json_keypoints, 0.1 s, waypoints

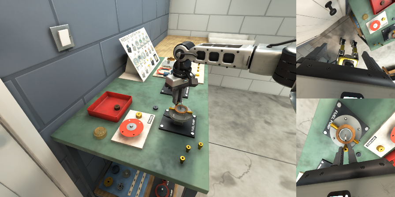R 502 -354 102, 0 0 -100, -7 100 0, 15. L 380 136 457, 0 0 -100, 0 -100 0, 110. Base. Head -25 36. Camera 119 -37 460, 73 -34 -59, -42 -91 0
{"right": {"points": [501.7, -354.4, 221.7, 502.9, -371.8, 101.7, 500.3, -337.2, 101.7]}, "left": {"points": [380.0, 135.8, 577.4, 380.3, 70.7, 457.4, 380.2, 200.7, 457.4]}, "base": [0.0, 0.0, 0.000], "head": [-0.437, 0.628]}

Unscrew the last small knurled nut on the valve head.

{"right": {"points": [502.6, -354.7, 222.5, 504.3, -364.6, 102.5, 500.8, -344.9, 102.5]}, "left": {"points": [380.2, 135.8, 577.4, 380.4, 70.7, 457.5, 380.3, 200.7, 457.4]}, "base": [-0.5, 0.1, 0.000], "head": [-0.430, 0.622]}
